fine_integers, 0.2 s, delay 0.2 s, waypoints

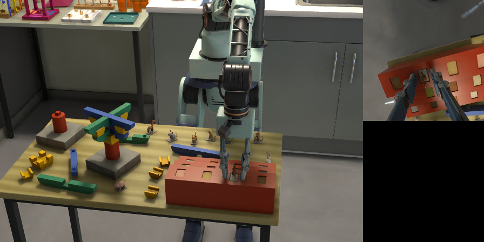R 683 126 115, 1 -1 -100, 0 -100 1, 36. Base. Camera 1847 224 927, -85 -18 -49, -19 98 -3
68340,12555,11472,31363,-70,85,3612,0,0,0

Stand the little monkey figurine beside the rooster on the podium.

66522,12286,15756,31333,1135,74,3614,14,-49,-5
